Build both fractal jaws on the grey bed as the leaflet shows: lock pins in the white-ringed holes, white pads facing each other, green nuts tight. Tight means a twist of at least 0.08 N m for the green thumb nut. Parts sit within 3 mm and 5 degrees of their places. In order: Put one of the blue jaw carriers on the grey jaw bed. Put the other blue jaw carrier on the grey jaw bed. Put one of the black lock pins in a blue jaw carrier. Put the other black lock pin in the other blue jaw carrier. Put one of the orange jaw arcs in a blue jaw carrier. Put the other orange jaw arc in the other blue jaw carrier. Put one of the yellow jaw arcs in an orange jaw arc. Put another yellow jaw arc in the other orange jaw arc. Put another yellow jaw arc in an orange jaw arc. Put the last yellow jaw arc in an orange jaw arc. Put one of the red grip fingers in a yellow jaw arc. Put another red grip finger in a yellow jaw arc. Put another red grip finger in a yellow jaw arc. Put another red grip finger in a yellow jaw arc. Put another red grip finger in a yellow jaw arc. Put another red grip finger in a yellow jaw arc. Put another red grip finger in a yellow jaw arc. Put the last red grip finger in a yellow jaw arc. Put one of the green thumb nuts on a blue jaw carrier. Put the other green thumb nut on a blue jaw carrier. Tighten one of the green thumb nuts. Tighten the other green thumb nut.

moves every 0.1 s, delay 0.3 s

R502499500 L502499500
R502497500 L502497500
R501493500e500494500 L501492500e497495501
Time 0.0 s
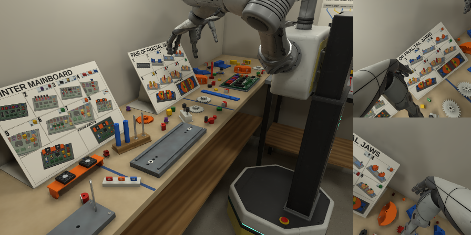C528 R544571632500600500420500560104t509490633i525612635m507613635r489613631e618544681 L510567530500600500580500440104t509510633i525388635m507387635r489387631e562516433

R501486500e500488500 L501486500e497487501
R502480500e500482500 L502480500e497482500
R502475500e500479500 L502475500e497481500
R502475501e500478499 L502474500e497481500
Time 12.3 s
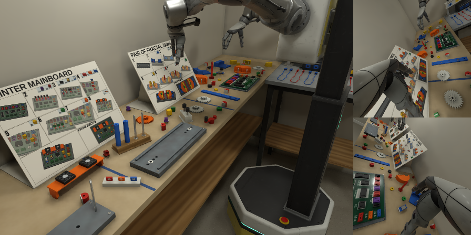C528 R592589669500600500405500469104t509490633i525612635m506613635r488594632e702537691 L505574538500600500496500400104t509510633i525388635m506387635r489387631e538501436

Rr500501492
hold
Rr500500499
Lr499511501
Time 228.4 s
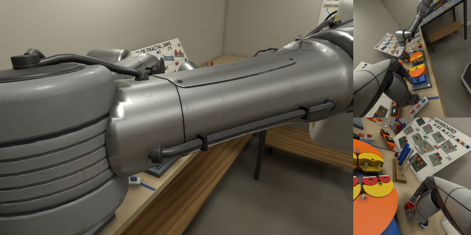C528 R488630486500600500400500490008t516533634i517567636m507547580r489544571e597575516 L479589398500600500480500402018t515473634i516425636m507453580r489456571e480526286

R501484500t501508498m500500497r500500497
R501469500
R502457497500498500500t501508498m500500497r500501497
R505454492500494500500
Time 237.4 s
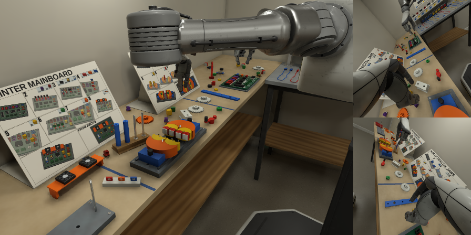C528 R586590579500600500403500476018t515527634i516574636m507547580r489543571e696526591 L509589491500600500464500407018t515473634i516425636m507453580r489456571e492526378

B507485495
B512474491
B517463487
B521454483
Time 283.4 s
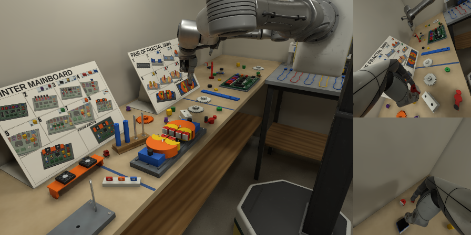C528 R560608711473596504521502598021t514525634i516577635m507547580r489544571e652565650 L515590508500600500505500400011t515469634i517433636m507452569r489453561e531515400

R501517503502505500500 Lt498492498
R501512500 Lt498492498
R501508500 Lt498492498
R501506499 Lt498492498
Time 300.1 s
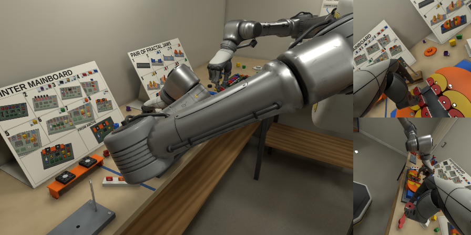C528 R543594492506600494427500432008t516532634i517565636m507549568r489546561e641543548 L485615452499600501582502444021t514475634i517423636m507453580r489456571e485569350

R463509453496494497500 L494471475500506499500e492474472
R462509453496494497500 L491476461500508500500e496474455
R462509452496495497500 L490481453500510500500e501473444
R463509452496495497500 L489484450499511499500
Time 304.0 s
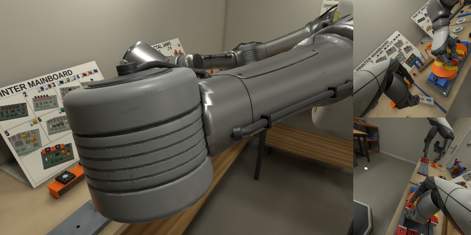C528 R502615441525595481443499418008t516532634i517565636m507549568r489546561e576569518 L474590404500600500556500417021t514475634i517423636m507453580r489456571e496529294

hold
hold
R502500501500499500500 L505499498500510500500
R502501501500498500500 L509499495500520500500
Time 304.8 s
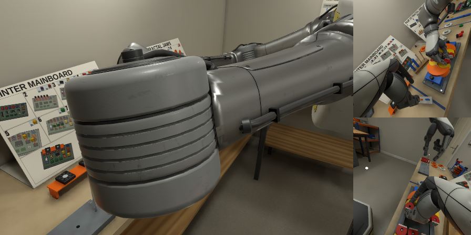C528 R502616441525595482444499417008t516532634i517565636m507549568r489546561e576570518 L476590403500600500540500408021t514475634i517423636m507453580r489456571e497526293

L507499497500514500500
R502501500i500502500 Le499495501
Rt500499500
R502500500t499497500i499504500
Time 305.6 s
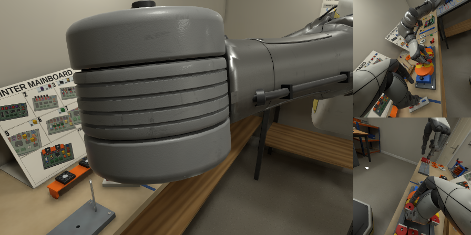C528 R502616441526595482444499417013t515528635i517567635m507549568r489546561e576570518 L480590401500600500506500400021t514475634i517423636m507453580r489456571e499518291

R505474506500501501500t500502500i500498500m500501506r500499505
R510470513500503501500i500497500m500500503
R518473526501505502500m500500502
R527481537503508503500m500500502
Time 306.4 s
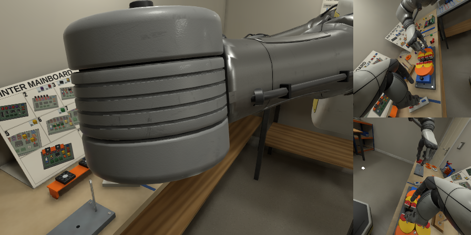C528 R510601453520597483437499423018t515527634i516575635m507546579r489543571e585563529 L480590401500600500506500400021t514475634i517423636m507453580r489456571e499518291

R531491545504510503500 L501499500
R532491545504509503500
R532491545505509502500
R532490545505510502500
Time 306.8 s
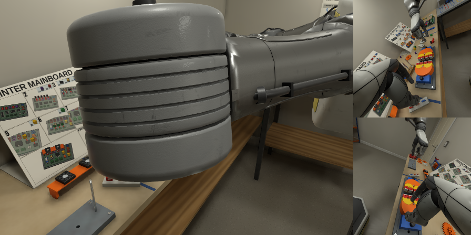C528 R522598472511598486426499433018t515527634i516575635m507546580r489543571e607559541 L480590401500600500506500400021t514475634i517423636m507453580r489456571e499518291

R531491545505510502500
R531491545505510502500
R531491544505510502500
R530491543505510502500
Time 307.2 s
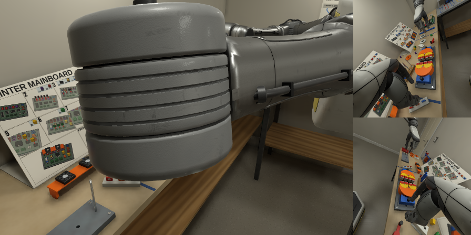C528 R535594491505599491417499444018t515527634i516575635m507546580r489543571e630551547 L480590401500600500506500400021t514475634i517423636m507453580r489456571e499518291

R526492536504508502500
R519494526503506501500
R510497514502503500500
hold
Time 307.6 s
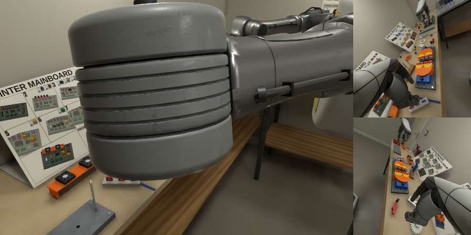C528 R547590510500600498410499457018t515527634i516575635m507546580r489543571e651539548 L480589401500600500506500400021t514475634i517423636m507453580r489456571e499518291

hold
hold
hold
hold
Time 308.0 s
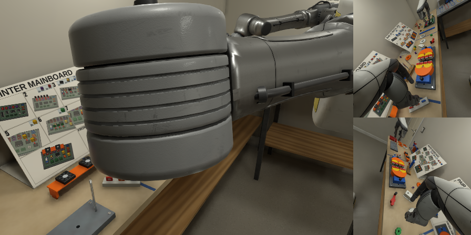C528 R551589515500600500408500460018t515527634i516575635m507546580r489543571e659533547 L480590401500600500506500400021t514475634i517423636m507453580r489456571e499518291

L501499499
R501500499 L501500498
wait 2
R501499499
hold
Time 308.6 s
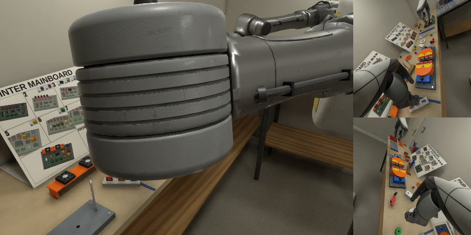C528 R551589515500600500408500460018t515527634i516575635m507546580r489543571e659533547 L480590401500600500506500400021t514475634i517423636m507453580r489456571e499518291

Rt500499501i500502501m500500502
Rt498491502i501511502m499500512
Rt496479502i503521502m498516537
Rt495470499i507530499m498544549
Rt496473497i508524498m500556539
Ri506515498m502547517
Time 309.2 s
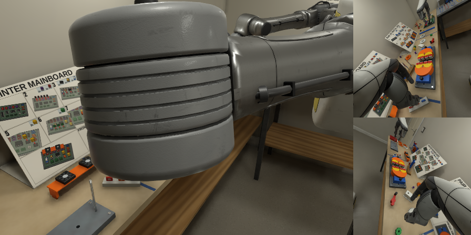C528 R551590515500600500408500460027t514521636i517583637m506546589r489543571e659533547 L480590400500600500506500400021t514475634i517423636m507453580r489456571e499518291

Rm502527502
hold
Rm500504499
Rm500501500 Lt500501500i500498500m499500501
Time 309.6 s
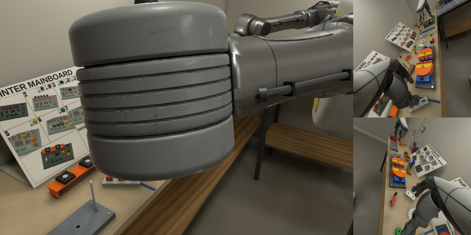C528 R551590515500600500408500460102t509491633i525612635m506605636r489543571e659533547 L480590400500600500506500400021t514475634i517423636m507453580r489456571e499518291

Lt499508502i501489502m499499511
Lt497520502i503479502m498491534
Lt496528500i506475500m498460550
Lt496525497i506480498m501438540
Lt498515497i506485497m502454518
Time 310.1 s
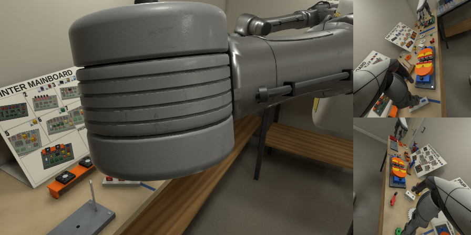C528 R551590515500600500408500460104t509490633i525611635m507613635r489543571e659533547 L480590400500600500506500400025t514478635i517419636m506453583r489456571e499518291

Lm502473502
Lm501489499
Lm500493500
hold
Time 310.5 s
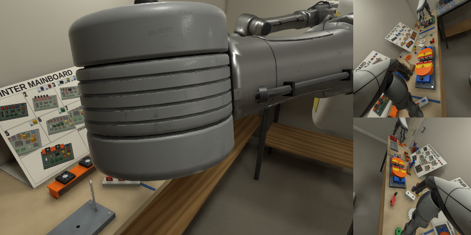C528 R551590515500600500408500460104t509490633i525611635m507613635r489543571e659533547 L480590400500600500506500400091t509506634i523393636m505404635r489456571e499518291

B501496500
B502489500
B503479500
B504469500
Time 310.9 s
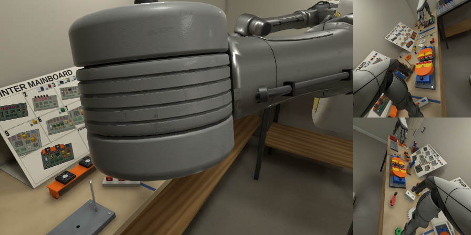C528 R551590515500600500408500460104t509490633i525611635m507613635r489543571e659533547 L480590400500600500506500400104t509510633i526387635m507387635r489456571e499518291

B506460500
B508452500
B509445499
B509439499
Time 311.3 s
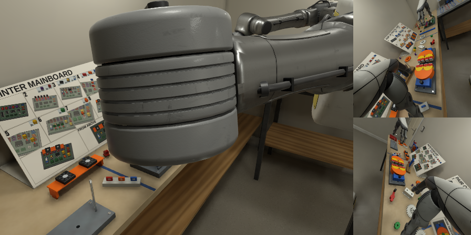C528 R553589522500600500408500460104t509490633i525611635m507613635r489543571e662533554 L483590407500600500506500400104t509510633i526387635m507387635r489456571e502518299

B510435499
B511431500
B511429500
B511429500
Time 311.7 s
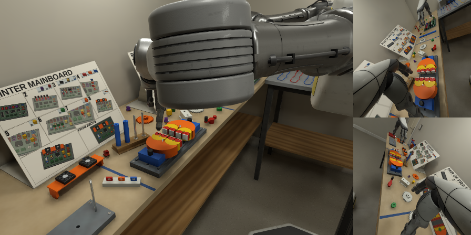C528 R562590543500600500408500460104t509490633i525611635m507613635r489543571e671533575 L492590429500600500506500400104t509510633i526387635m507387635r489456571e510518320

B510431499
B510433499
B510437499
B509442500
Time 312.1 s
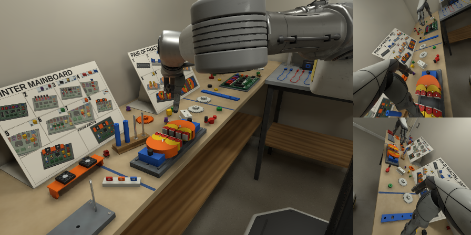C528 R574590571500600500408500460104t509490633i525611635m507613635r489543571e682533602 L503590456500600500506500400104t509510633i526387635m507387635r489456571e522518347

B508449500
B507456500
B505465499
B504475500
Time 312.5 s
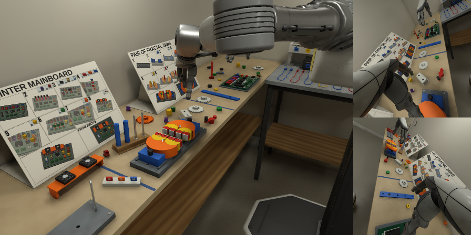C528 R585590596500600500408500461104t509490633i525611635m507613635r489543571e693533627 L514590482500600500506500400104t509510633i526387635m507387635r489456571e532518372

B502485500
hold
hold
hold
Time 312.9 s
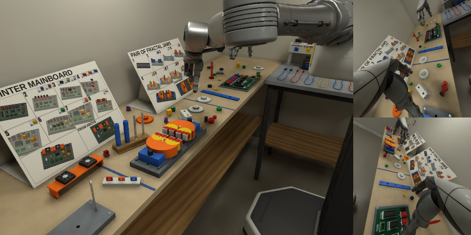C528 R592590611500600499408500461104t509490633i525611635m507613635r489543571e699533641 L520589496500600500506500400104t509510633i526387635m507387635r489456571e538518386

hold
hold
R493500516500502500500t501504501i500499500m500497500 L510505510500506500500t501496501i500504501m500503500
R485499530500504500500t501507501i500496500m500494500 L519511518500511500500t501493501i500508501m500506500
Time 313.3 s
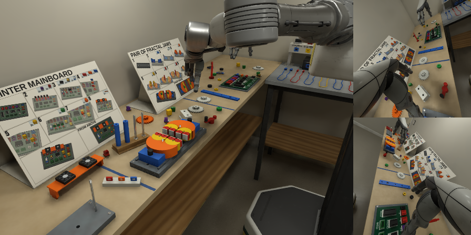C528 R592589611500600500408500461104t509490633i525611635m507613635r489543571e700533642 L521590496500600500506500400104t509510633i526387635m507387635r489456571e539518387

R480499538500506500500t502510500i500493500m500491500 L522514523500514500500t501491500i500511500m500509500
R479499539500506500500t502510500i501494499m500490500 L522514524500514500500t502490500i500510500m500510500
R480499539501506501500t502510500m500490500 L524513524500514500500t502491500i500510500m500510500
R480499539501506501500t502510500i500495499m500490500 L524513523500515500500t502490500i500510500m500510500
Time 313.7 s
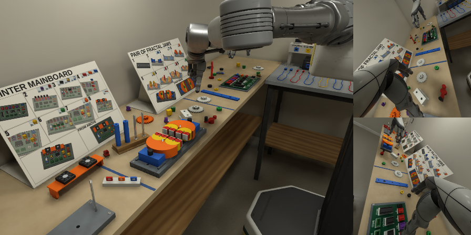C528 R590590615500600500407500462101t509492634i525608636m507611635r489543571e698534643 L523591499500600500500500400102t509507634i526390635m507389635r489456571e536521390

R480499539501506500500t502510500i500493499m500489500 L524513523501515500500t502490500i500510500m500511500
R479499539501506500500t502510500i500491500m500489500 L523514523501514500500t502489500i500510500m500511500
R479498539501506501500t502510500i500490500m500489500 L523514524500514500500t502490500i500510500m500511500
R480499539501506501500t502509500i500489500m500489500 L523514524500514500500t502491500i500511500m500511500
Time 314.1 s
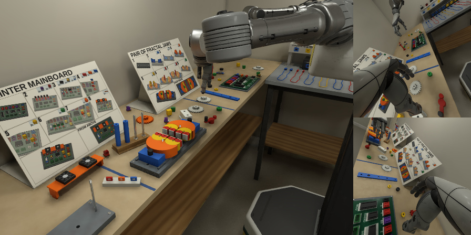C528 R580590634500600499404500471075t511507634i526599636m507597635r489543571e691537644 L533598511500600499477499403073t511493634i526406636m507403635r489456571e529530400

R480504538501506500500t501509500i500489500m500494500 L524515523500515500500t501491500i500505500m500507500
R481512536501506500500t500502500i500490500m500495500 L523519522500514500500t500498500i500505500m500505500e490517534
R486529528t500502500i500495500m500496500 L519526519500512499500t500498500i500502500m500504500
R491545517502503501500t500499500i500499500m500499500 L515530515501509499500i500503500m500502500
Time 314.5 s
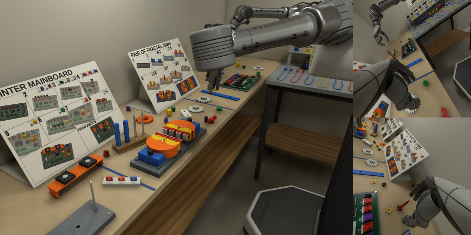C528 R571590651500600499402500479049t513520634i526586635m507582635r489543571e682540644 L543604521500600500457499410046t513481634i526419636m507417635r489456571e524538413

R496553507t500505499i500498499m500498499r500500499 L510528508501506500500t500493499i500504499m500503499r500500498
R500551501t500501500i500498500m500499500r500500501e492524494 L505522503t500498500i500500499m500501500r500500501
R502541498t500501500i500499500r500500501 L502515500i500499500r500500501
R501530497t500505500i500498500m500497500r500500498 L501511498
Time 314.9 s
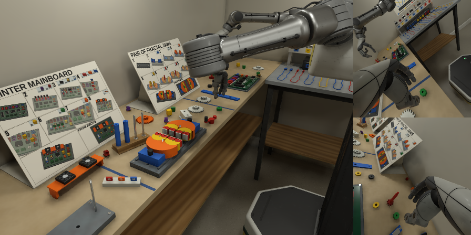C528 R564601663500600499401500485038t514523634i526578635m507577635r489543571e673547643 L551615529500600499442500419037t514477634i526424636m506423635r489456571e521546425

R501520498t500499500i500501500m500501500r500500499 L500507499
R500513499t500499500i500500501m500501500r500500501 L500505499
R501508499500500500500i500501500 L501503499
R501506499r500500501 L501502499
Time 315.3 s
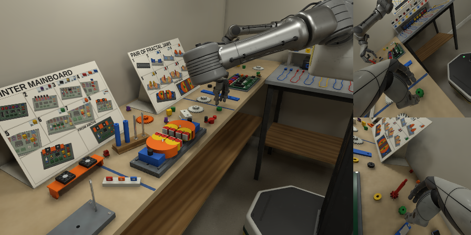C528 R564618663500600499401500486035t514525634i526576635m507576635r489543572e671556641 L552622530500600500440500420034t515474634i526424635m506424635r489456571e522552427

R501503499
R500502498
hold
hold
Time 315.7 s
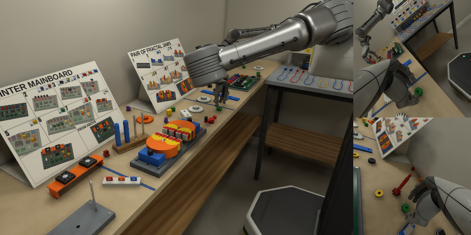C528 R564624664500600500401500486035t514525634i526576635m507576635r489543572e670558640 L552624531500600500440500420034t514474634i526424635m506424635r489456571e522553427

hold
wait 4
R500504498 L500506498
R499510498 L499512498
R500513498 L499514499
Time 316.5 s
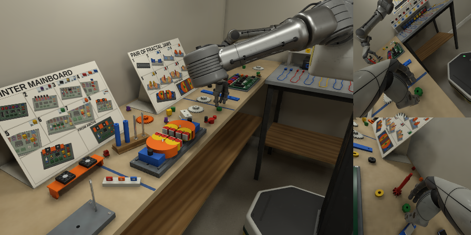C528 R564625663500600500401500486035t514525634i526576635m507576635r489543572e670559640 L552624531500600500440500420034t514474634i526424635m506424635r489456571e522553427

R500510499t500501500i500499500m500499500 L500512499t500499500i500502500m500502500
R501506499t501504500i500496500m500496500 L501508499t501495500i500505500m500505500
R501503499m500496500
Ri500496500m500496500 L501500499t501496500i500505500m500505500
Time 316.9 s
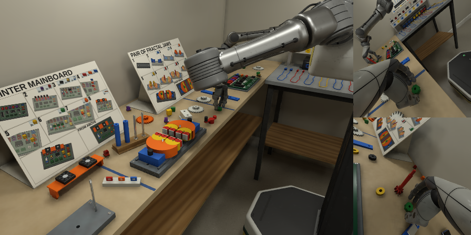C528 R563629663500600500401500486035t514525634i526576635m507576635r489543572e669560640 L551629530500600500440500420034t514474634i526424635m506424635r489456571e523555427

R500499499t500503500i500496500m500496500 Lt501496500i500505500m500505500
Ri500496500m500496500 Li500505500m500505500
Rt500503500i500496500m500496500 Lt501497500i500505500m500505500
Rt500503500i500496500m500496500 Lt500499500i500501500m500501500
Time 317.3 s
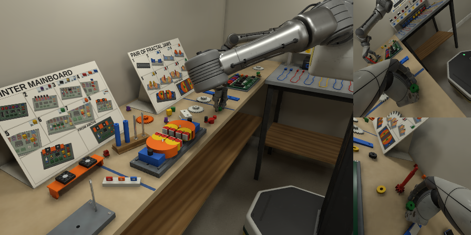C528 R564631663500600500401500486026t515529634i526572635m507571635r489543572e669562639 L552631530500600500440500420023t515469634i526430635m506430635r489456571e523557428

Rt500503500i500496500m500496500 Lt501493498i499503499m500503498r500500499
Rt500498500i500496500m500501500 Lt501486496i499505498m500505497r500500497
Rt500503499i500499499m500499499 Lt502482494i499508497m500508496
R501496499t501510498i499497499m500496498r500500498 L501497499t501484495r500500497
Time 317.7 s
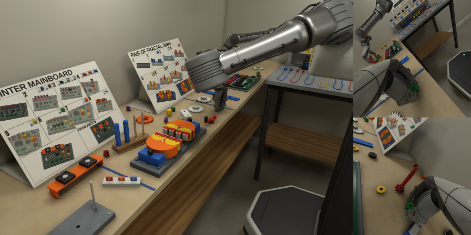C528 R563631663500600500401500486020t515531634i526567635m507568635r489543572e669562639 L552631530500600500440500420019t515469635i526434636m506433636r489456571e523557428

R501491499t501514497i499496499m500494498r500500497 L501492499t501484495i498508497m500508497r500500497
R500477498t501510498i499496499m500495499r500500497 L500480499t501484496r500500497
R501463497t501510497i499494498m500494498r500500497 L500468499t501484496r500500497
R503454495500499500500t501510497r500500497 L499460498500499500500t501484495r500499497
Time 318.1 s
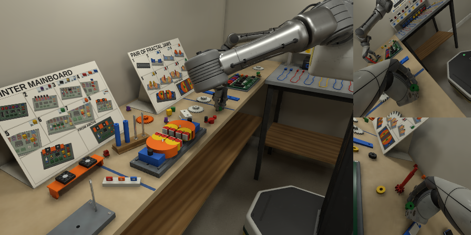C528 R563630663500600500401500486018t516533634i526566635m507567635r489543571e669561639 L552630530500600500440500420016t516466634i526434635m507433635r489456568e523556427

R506454489500498500500t501512497m500493497r500500497 L496458495500497500500t501484495i499508498r500499497
R512460475500496500500t501514496i499494498r500500497 L486460487500492500500t501484495r500499497
R518468461500494500500t501515496i498493498m499492497r500501497e523479505 L477465478500487499500t501484495
R523474452499493500500t501515496r500501497e527481503 L469470471500482499500t501484495r500499498
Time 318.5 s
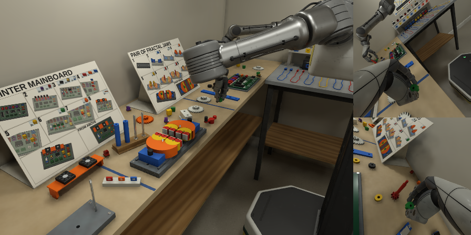C528 R564615662500600500401500485017t516533634i526566635m507566635r489543566e672555641 L551617530500600500441500419016t516466634i526434635m507433635r489456564e522550426

R525477450499493499500t501515496r500501497 L464475467500480500500t501484495
R525479449499492499500t501515496r500501498 L463478466500479500500t501484495r499499499
R525480449499492500500t501515495 L462479466499478500500t501484495e517471463
R525480449499492500500t501515495i499492497r500502499 L462479466499478500500t501484495r500499500
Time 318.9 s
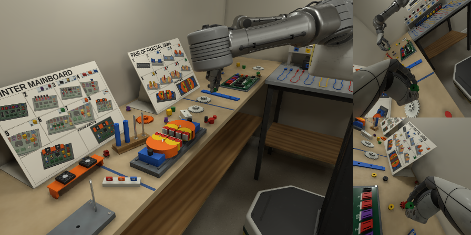C528 R572602646499600501403500477016t516534634i525566635m506566635r489544563e682546643 L541603521500600500459500409016t516466634i526434635m507433635r489454561e523538414

R524480451499492499500t501514495 L464479467500479501500t501484495
R521483458499493499500t500514496 L470482472500483501500t501484495
R516487468498495499500t500514496i499493498 L478486480500487500500t501484495
R509493483498497500500t500515496 L488493489499493500500t501484495
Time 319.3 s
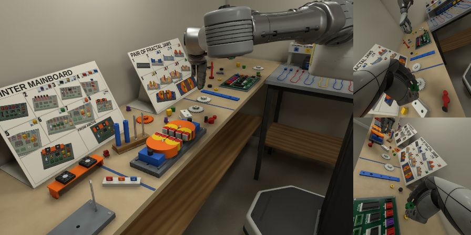C528 R582594625499600501406500467016t516534634i525566635m506566635r489546561e692540643 L525594507501600500489500401016t516466634i526434635m507433635r489453560e531526398

R503498494t500515496m500493497 Lt501484495
Rt500515496 Lt501484495
Rt500515496 Lt501484495
Rt500515496 Lt501484495
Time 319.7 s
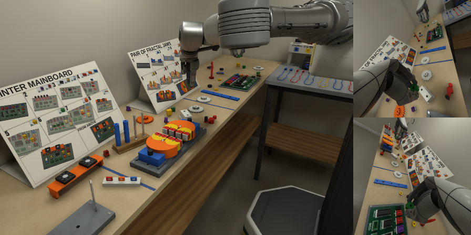C528 R587589614499600500408500461016t516534634i526566635m506565635r489547560e696535643 L516589499500600500505500400016t516466634i526434635m507433635r489453560e536520390

Rt500515496 Lt501484495
Rt500515495 Lt501484495 B500502500
Rt500515495 Lt501484495 B499508500
Rt500515495 Lt501484495 B498516500
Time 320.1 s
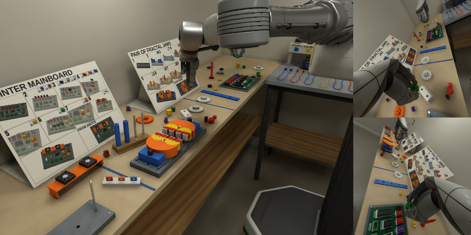C528 R587589614500600500408499461016t516534634i526566635m506566635r489547560e696535643 L516589500500600500505500400016t516466634i526434635m507433635r489453560e536520390

Rt500514496 L500499497501499500500t501484495 B497525500
Rt500514496 L499500496t501484495 B496535500
Rt499514496 Lt501484495 B494543500
Rt499514496 Lt501484495 B493550500
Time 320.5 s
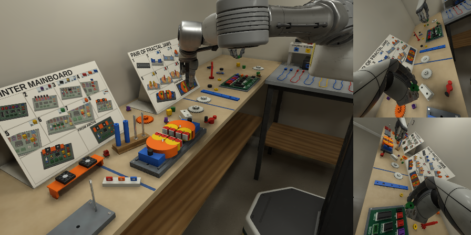C528 R586590611499600499408499461016t516534634i526566635m506566635r489547560e695535640 L515589496500600499505499400016t516466634i526434635m507433635r489453560e535520388

Rt499514496 Lt501484495 B493556500
Rt499514496 Lt501484495 B493561499
Rt499515496 Lt501484495 B492565499
Rt499515496 Lt501484495 B491569500
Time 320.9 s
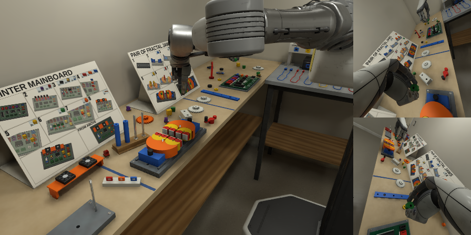C528 R578589593500600499408499461016t516534634i526566635m506566635r489547560e688535624 L507589478500600500506500400016t516466634i526434635m507433635r489453560e528520372

Rt499515496 Lt501484495 B491572500
Rt499515495 Lt501484495 B491572500
Rt499515495 Lt501484495 B491572500
Rt499515495 L501499500t501484495 B491571500
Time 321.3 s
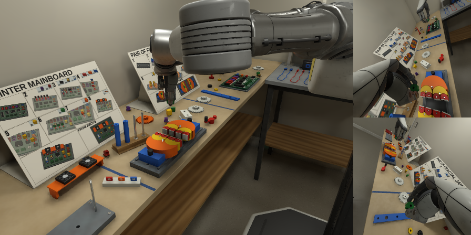C528 R566590568500600499408499461016t516534634i526566635m506566635r489547560e677535600 L495589453500600500506500400016t516466634i526434635m507433635r489453560e517520347

Rt499514495 Lt501484495 B491568500
Rt499514496 Lt501484495 B492564500
Rt499514496 Lt501484495 B492559500
R502500501500500500500t499514496 Lt501484495 B493554500
